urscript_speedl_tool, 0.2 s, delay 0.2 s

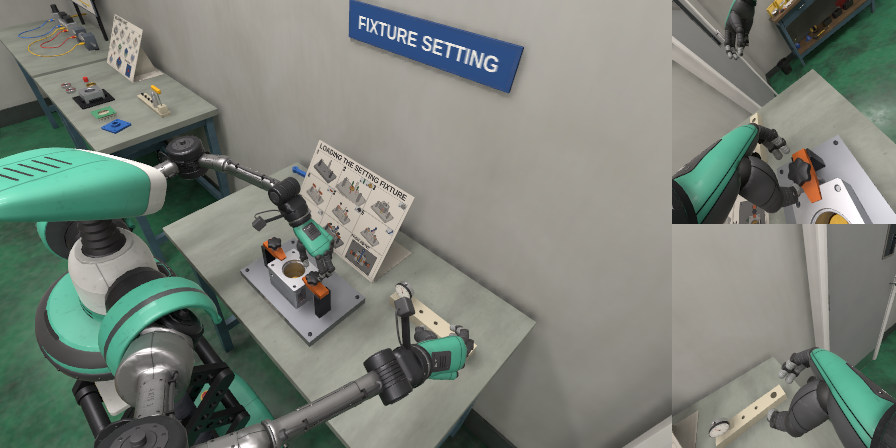R 202 676 412, 10 64 76, 99 -1 -12, 44, tips 15 17 124, 24 76 125, 7 77 125, -10 40 66, -21 39 59. L -56 782 664, 0 100 1, -74 0 67, 44, tips 15 -18 124, 24 -77 125, 6 -77 125, -10 -40 66, -22 -39 59. Base. Camera 963, 0 68 73, 100 0 0

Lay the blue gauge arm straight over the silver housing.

speedl(in_tool([0.000, 0.000, 0.000, 0.00, 0.00, 0.00]), a=5) # right
rq_move(137) # right
set_thumb([0.000, 0.000, 0.000]) # right
set_index([0.000, 0.000, 0.000]) # right
set_middle([0.000, 0.000, 0.000]) # right
set_ring([0.000, 0.000, 0.000]) # right
set_little([0.000, 0.000, 0.000]) # right
speedl(in_tool([-0.063, 0.203, -0.057, 0.01, 0.21, -0.58]), a=5) # left
rq_move(133) # left
set_thumb([0.000, 0.000, 0.000]) # left
set_index([0.000, 0.000, 0.000]) # left
set_middle([0.000, 0.000, 0.000]) # left
set_ring([0.000, 0.000, 0.000]) # left
set_little([0.000, 0.000, 0.000]) # left
set_base([0.000, 0.000, 0.00])
